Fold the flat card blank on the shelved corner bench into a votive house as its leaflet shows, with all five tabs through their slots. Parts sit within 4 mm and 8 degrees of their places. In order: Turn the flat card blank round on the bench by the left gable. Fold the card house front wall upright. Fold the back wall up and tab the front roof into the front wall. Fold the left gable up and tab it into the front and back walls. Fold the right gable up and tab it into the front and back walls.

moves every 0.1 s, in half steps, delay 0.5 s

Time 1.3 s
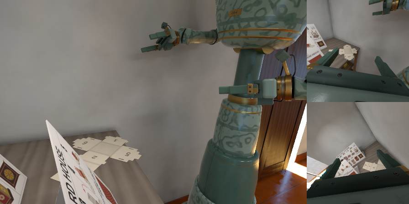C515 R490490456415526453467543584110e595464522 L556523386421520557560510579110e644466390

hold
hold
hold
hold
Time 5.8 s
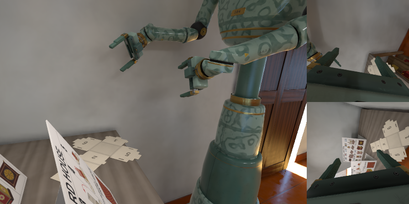C515 R459509445441559445528579554110e556465507 L527526435463545581500588452110e612466384

L468518489436592582500e444468494
L464516477436594578500e446468495
L458512469436594573500e449466496
L457508461436592569500e454466496
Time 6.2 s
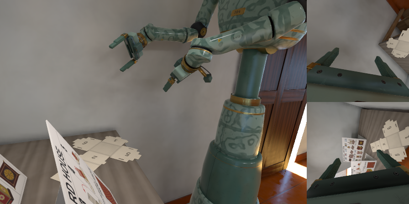C515 R459509445441559445528579554110e556465507 L521529443474565572424532443110e598461383

L454502456439588563500e458466496
L453498454440584556500e462466496
L452494452444578549500e465468497
L455490453448572543500e470470497
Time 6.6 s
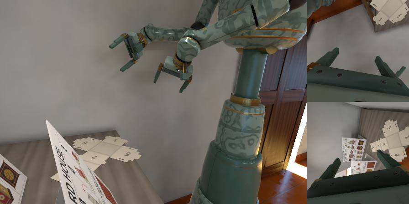C515 R459509445441559445528579554110e556465507 L514533440474580553407464509110e586455382

L458488456451566537500e474472497
L461486461455558531500e477476498
L466486466461548525500
L472486469468540520500
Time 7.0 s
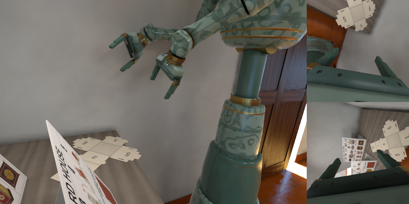C515 R459509445441559445528579554110e556465507 L504533431464587534458452577110e577448381

L477488476476530514500
L485490483483522511500
L492494493489512505500
L496498497
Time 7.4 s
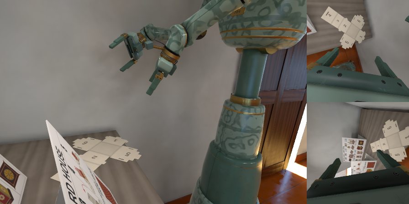C515 R459509445441559445528579554110e556465507 L495531422455586522510480597110e571441380

hold
hold
hold
hold
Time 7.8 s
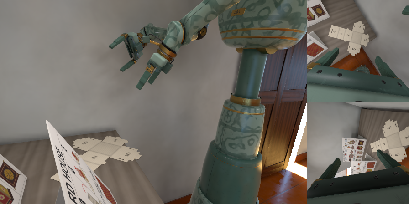C515 R459509445441559445528579554110e556465507 L490528417450585518532499595110e569439380

hold
R502498499
Re503508496 L502498499e497500490
Le497504484
R500498500e502516499 L500498500e498508481
Re501518502 Le498508481
Re503520501 Le497510479
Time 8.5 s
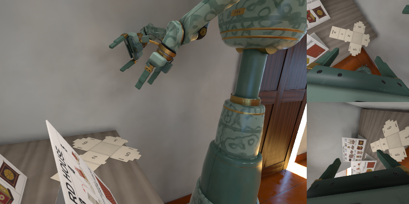C515 R459509445441559445528579554110e556465507 L490528417450585517532500595110e569438380

Re502524499 Le496512478
Re502528499 Le498512477
Re502530499 Le497516475
Re500532500 Le497516475
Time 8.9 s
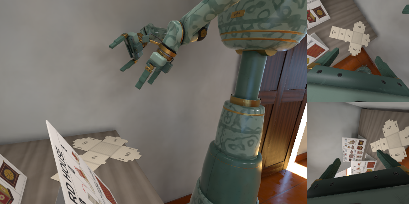C515 R459509445441559445528579554110e557468506 L490528417450585517532500595110e568439378

Re500534500 Le497516475
Re497538499 Le495518476
Re497540499 Le495520476
Re496540497 Le496520478
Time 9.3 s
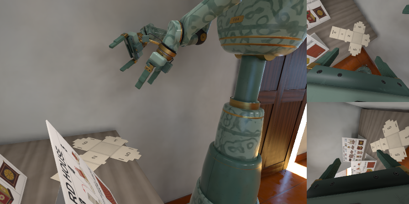C515 R459509445441559445528579554110e557473506 L490528417450585517532500595110e567442373

Re495540498 Le496518478
Re493540499 Le496520478
Re492540497 L500498500e495518480
Re492540497 Le495518480
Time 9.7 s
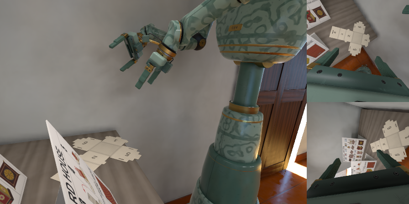C515 R459509445441559445528579554110e557481506 L490528417450585517532500595110e567446368

R502498499e490540498 Le494518483
Re488540497 Le495520485
Re487540495 L500500500e495520485
Re487538495 Le495518485
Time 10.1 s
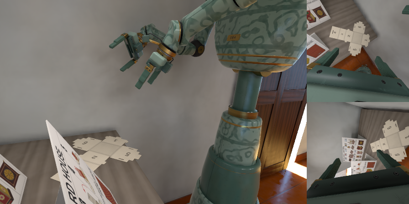C515 R459509445441559445528579554110e556489506 L490528417450585517532500595110e566450363

Re485538496 Le496518487
Re484538494 Le496518487
Re483538493 L500500500e494518487
Re481536494 Le495518489
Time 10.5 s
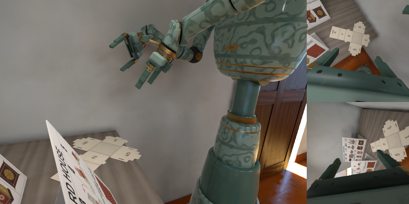C515 R459509445441559445528579554110e554498505 L490528417450585517532500595110e565454359

Re481536494 Le495518489
R501500502e481534494 Le495516489
Re480534492 L500500500e495516489
Re478534491 Le496516491
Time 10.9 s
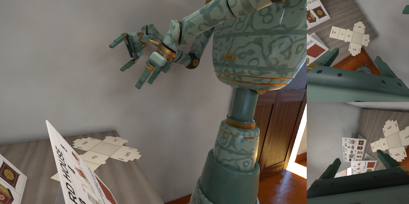C515 R459509445441559445528579554110e551506504 L490528417450585517532500595110e564458356

Re480528492 Le496514491
Re482522495 Le497512495
Re487516495 Le497510495
Re489514496 L501502502e498508496
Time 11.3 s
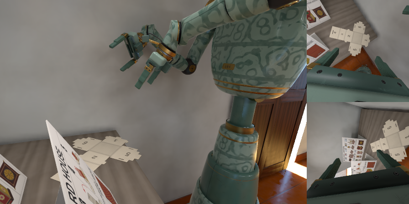C515 R459509445441559445528579554110e547514503 L490528417450585517532500595110e563462354

Le498506496
R500502500
hold
hold
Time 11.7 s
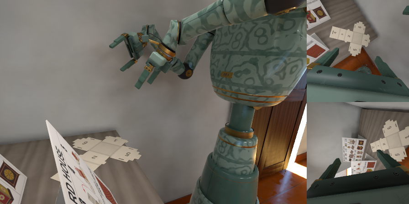C515 R459509445441559445528579554110e543520501 L490528417450585517532500595110e562465352

hold
hold
R502500499
hold
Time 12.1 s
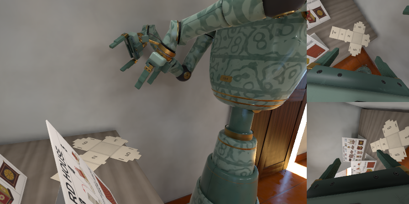C515 R459509445441559445528579554110e541523501 L490528417450585517532500595110e561466352

hold
R500514500500500500460 L502514499500500500460
R500532500500500500460 L502534499500502500460
R501560502500500500460e529518510 L503562501500502500460
R501584502500500500460e542522513 L501584502501500502481
R503600501500500500460e547520515 L503598501
R503604501500502500466e545514514 L502602499
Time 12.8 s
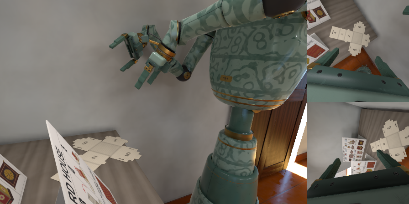C515 R459509445441559445528579554110e541523501 L490528417450585517532500595110e561466352

R503606501e539510512 L504606500
R503608501e532508511 L503608501
R503608501e524506508 L502606499
R503606501e516504506 L502604499
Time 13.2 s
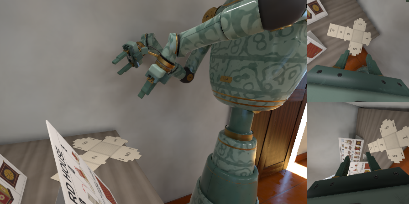C515 R459521445441559445528579554034e547526503 L490541417450585518533500594051e562474354

R503604501e510502502 L503604501
R503592501e502500499 L502592499
R502568499 L502568499
R500544500 L502544499
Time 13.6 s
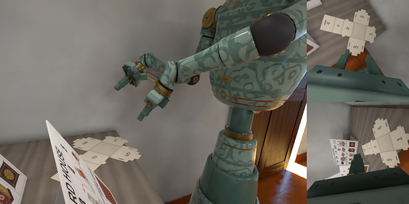C515 R459544445441559445529579554000e555528506 L490563417450585518533500595051e564488360

R501520502 L500520500
hold
L500500500
hold
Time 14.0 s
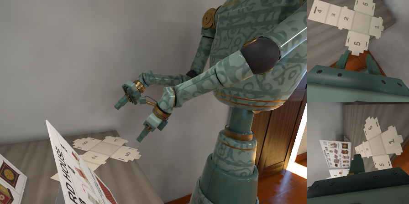C515 R459566445441559445529579554000e557529506 L490585417450585518533499594051e567498372

hold
hold
hold
hold
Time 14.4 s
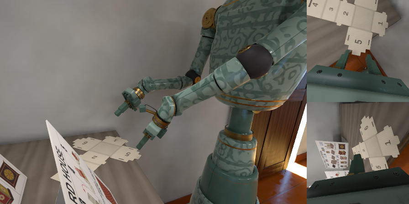C515 R460572445440559445529579554000e557529507 L490591417450585518533500594051e567501377

Re501508497 Le497504490
R500498500
Re502518499 Le498510481
Re502522499 L500496500e496510478
R502500499e502526499 Le497514475
Re502526499 Le496512478
Re502528499 Le495516476
Re500532500 Le494518474
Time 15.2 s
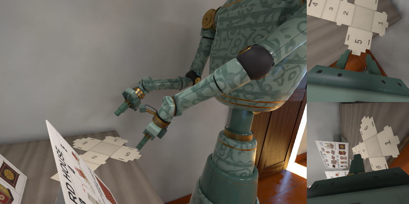C515 R459572445441559445529579554000e557530507 L490591417450585518533500595051e567502376

R500496500e500534500 Le494518474
Re499536498 Le494520474
Re497540499 L500498500e492522475
Re496542500 Le491522473
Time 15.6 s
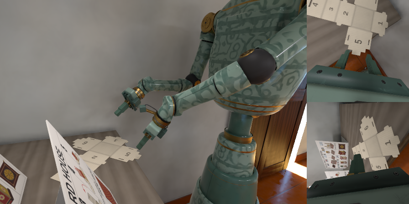C515 R459571445440559445529579554000e557535506 L490591417450585518533500595051e566505371

Re495542498 Le490524476
Re492542497 Le491522478
Re492542497 Le490522478
Re490542498 Le490524478
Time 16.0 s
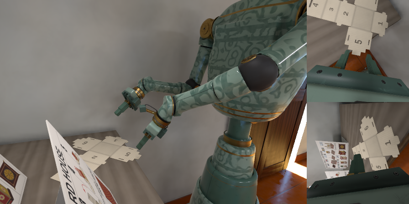C515 R459571445440559445529579554000e558542506 L490591417450585517533500595051e565509365

Re488542499 Le490524480
Re488542497 Le489524481
Re487542495 Le489522481
Re485542496 Le489524481
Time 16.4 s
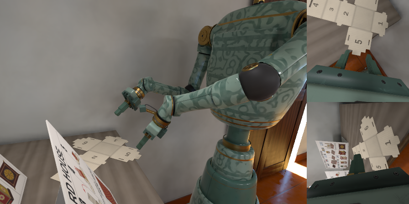C515 R459571445440559445529579554000e556551506 L490591417450585517533500595051e563514360

Re483542497 L498498501e488524484
R502498499e482540495 Le488522484
Re482540495 L500500500e488522484
R500500500e479540494 Le486522485
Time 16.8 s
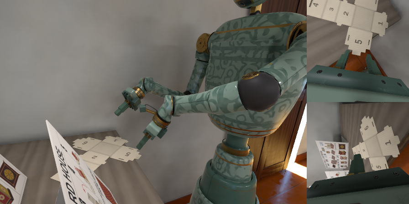C515 R459571445440559445529579554000e554560506 L490591417449585517532500595051e561519355

Re477540493 Le486524485
R500500500e475540494 Le486522485
Re474538493 L500500500e485522487
Re474538493 Le485522487
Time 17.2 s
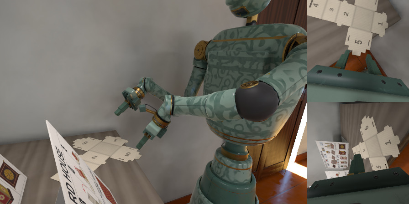C515 R459571445440559445529579554000e551569505 L490591417450585517533500595051e559524351

R500500500e471538492 Le483522488
Re474532493 Le487518491
Re479524494 L500502500e488514493
Re482518495 Le491510495
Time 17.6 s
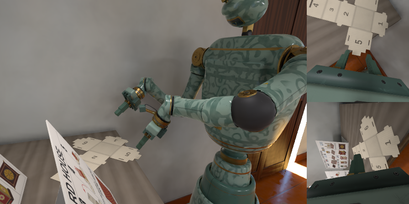C515 R459571445440559445529579554000e546578503 L490591417449584518533500595051e556529347

R503502501e485516496 Le491510495
Re488514497
hold
hold
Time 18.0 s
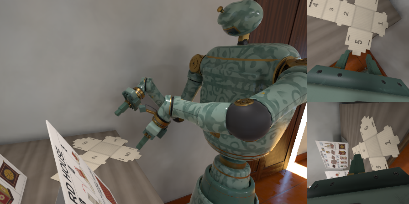C515 R459572445440559445529579554000e541586502 L490591417449584518533500595051e553533345

Re495504498 Le497504499
hold
hold
hold
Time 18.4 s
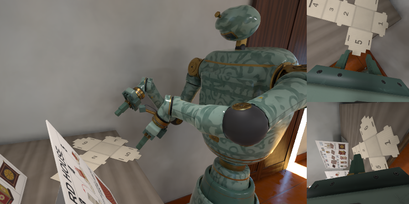C515 R459571445440559445529579554000e538589501 L490591417449584518533500595051e551535343

hold
hold
L498510501
L495520503
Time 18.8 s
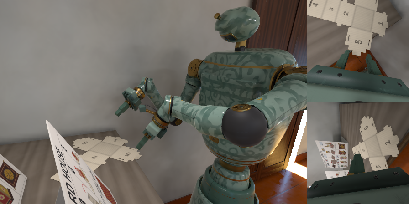C515 R460572445440559445529579554000e537590501 L490591417450585518533500595051e551536343

L491534504
L487544506498500501500
L487546506499500503500
L489540505
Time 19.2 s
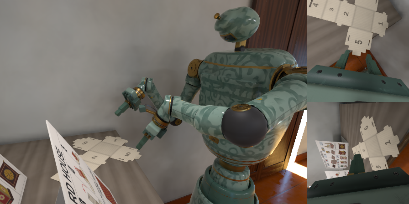C515 R459571445440559445529579554000e537590501 L490591417449585518533500595051e551536343

L495530503
L496520502
L498512501
L500506500
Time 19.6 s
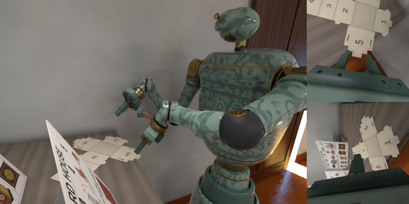C515 R460572445440559445529579554000e537590501 L488598418450585517533500595051e551540346

L500506500
hold
L500506500500500500479
hold
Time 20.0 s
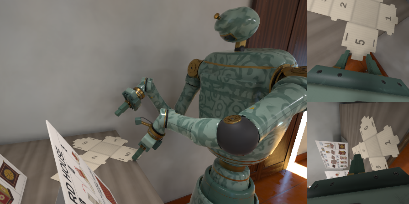C515 R459572445440559445529579554000e537590501 L486605418449584517533501595051e551544348

hold
hold
hold
hold
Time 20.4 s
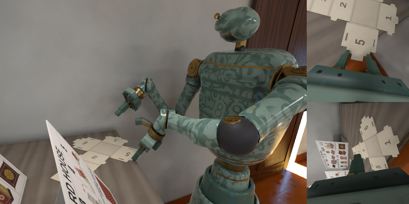C515 R460572445440559445529579554000e537590501 L486605418448584517533501595051e551544348

hold
L502502504
L504500509
L514500520502494499500
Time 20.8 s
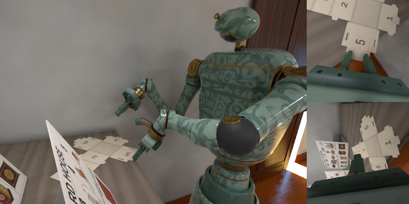C515 R460572445440559445529579554000e537590501 L486605418448584516532502595035e551544348

L525498532502488499500
L532496542500484500500
L535498550499482498500
L535500554500478500500
L533500555500476500500
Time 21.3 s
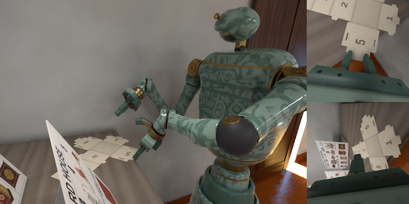C515 R459572445440559445529579554000e537590501 L487605419448584516532502595035e551544348

L532498553500474500500
L530498552500470500500
L525500548500468500500
L523500542500468500500
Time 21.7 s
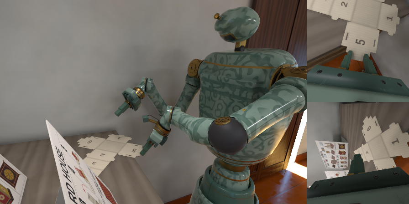C515 R459572445440559445529579554000e537590501 L493605429447584510520501598035e549547355

L518498533498466501500
L518498523500466500500
L517498503500468500500
L520500481500470500500
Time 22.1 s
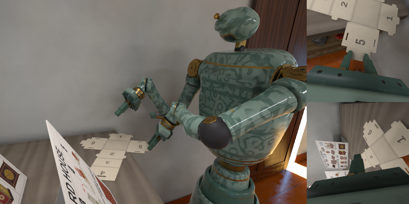C515 R459572445440559445529579554000e537590501 L500605440446584499499500600035e546552368

L522500463500476500500
L526500448500484500500
L527500440499490498500e514512451
L524500444
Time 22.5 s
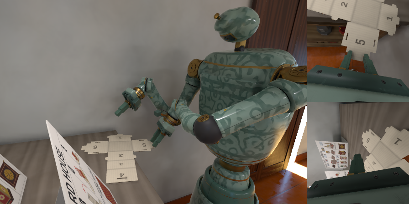C515 R459572445440559445529579554000e537590501 L504605446447584486474500597035e546555381

L519500457
L513500472
L506500486
hold
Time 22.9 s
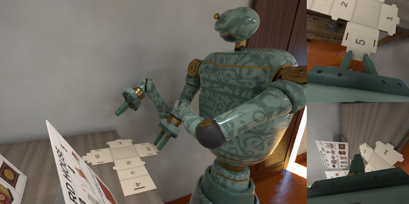C515 R459572445440559445529579554000e537590501 L509605437450584479460499592035e548558379

hold
L500498500500500500513
hold
hold
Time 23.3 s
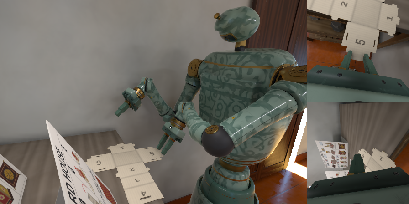C515 R459572445440559445529579554000e537590501 L512605429451584478459500591035e550559370

hold
R502500499
R507508501 L499496498
R520518504 L496490497501498502500
R537536508500498500500 L484480490505496502500
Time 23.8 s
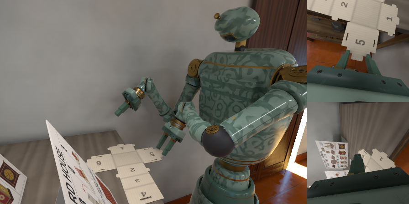C515 R459572445440559445529579554000e537590501 L512605429451584478459500591048e550559369

R554554510e583516524 L470474479512494503460
R563566511501498502500e603514525 L453476463528486507460
R569570513e612506530 L440478449538480510460
R569572513500498500500e609496532 L428480439545478511481
R562564512e596488529 L424480439548476512500
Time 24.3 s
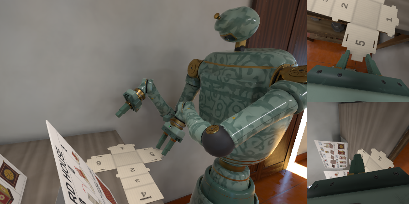C515 R461574446440559445529579554000e540591502 L512604429451584478458499591048e550558369

R545546509e568486520 L423482437548476512500
R528528507e542490513 L422482436548476512500
R512514503e518494505 L426482438548478512500
Re504498500 L430482443545478511500
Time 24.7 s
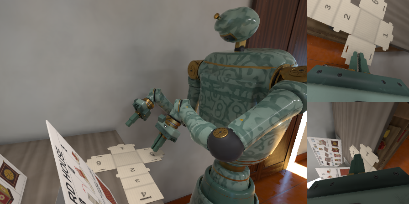C515 R474587448441559445527579555000e560594508 L502599421449585488450482585006e552557359

L450486457533484508500
L469492473521490506500
L485496487511494504500
hold
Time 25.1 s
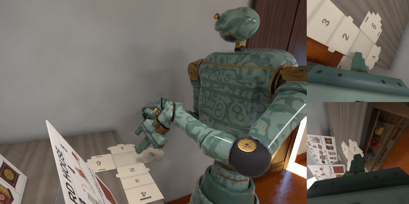C515 R484597450441559444527579555000e576591513 L486595408442581508440451563000e560556345

hold
hold
R503512496498500501500 L496510502
R505530493494500501500 L493522503
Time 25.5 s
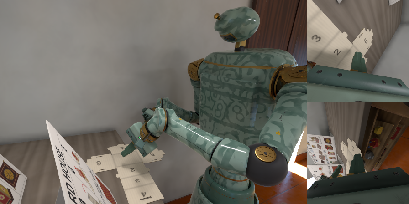C515 R484598450441559444527579555000e577591513 L475592398436574521437434541000e565557340

R508552489486502503500 L487536506498500501500
R511568486482504504500e542488504 L484546508
R506568481482504504500e530492497 L487544504
R498560477484504503500 L490532503498500501500
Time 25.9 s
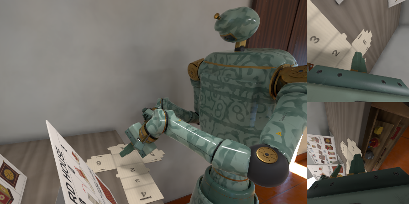C515 R484598450441559444527579555000e577591513 L474592398435573521437433539000e565557340

R482538471 L495520503
R469512468496502502500 L498514501
R469486477498500501500 L500508500
R478470495 L500508500
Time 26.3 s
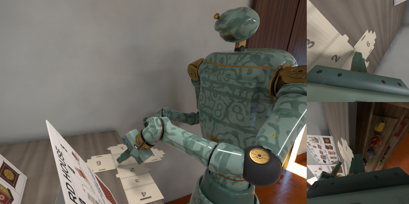C515 R486610447440552440527585546000e582589514 L471601399435573521437433540000e565560343

R485458505503498496500e482506491
R491452504506496495500e480506490
R494450496509492496500e468508493
R495452489511488495500e454508496
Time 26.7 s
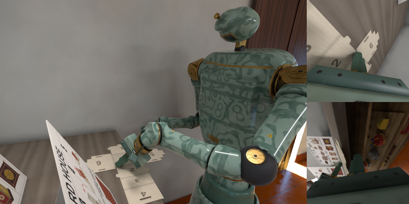C515 R482616441438547437526588540000e580591510 L470604399435573520438433540000e564562345

R496454478514484493500e441508493
R499458470517480494500e430506489
R502466463518476496500e426504489
R506472462518474496500e427502487
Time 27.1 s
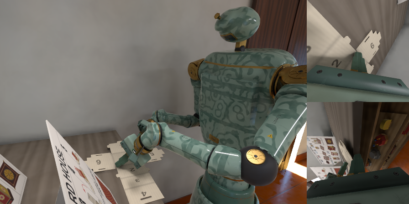C515 R479607442440550437527586543000e576592508 L470604399434573520438433540000e564562346

R507480459517472498500
R509488455515472499500
R514498451513472500500
R517508452511474499500e465496479
